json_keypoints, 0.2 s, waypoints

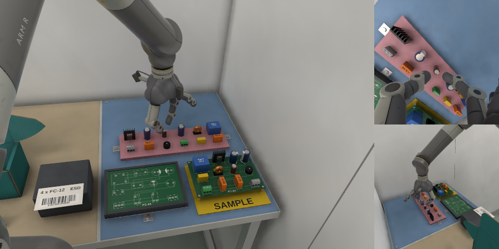R 640 -225 69, 4 -3 -100, 80 -60 5, 24, tips 0 -25 175, 30 125 157, 0 23 178, -30 125 157. Base. Camera -66 -209 633, 77 -10 -63, -8 -100 6
{"arm": {"points": [635.7, -221.4, 188.6, 622.9, -212.1, 67.7, 658.0, -238.5, 69.9], "thumb": [0.0, -24.6, 175.5], "index": [30.3, 124.6, 156.7], "middle": [0.0, 22.6, 178.1], "ring": [-30.3, 124.6, 156.7]}, "base": [0.0, 0.0, 0.000]}

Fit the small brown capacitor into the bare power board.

{"arm": {"points": [637.4, -222.4, 162.6, 626.2, -214.3, 41.8, 658.1, -238.4, 43.8], "thumb": [0.0, -21.6, 175.5], "index": [30.3, 124.7, 156.7], "middle": [0.0, 18.6, 178.1], "ring": [-30.3, 124.7, 156.7]}, "base": [-0.1, 0.0, 0.000]}
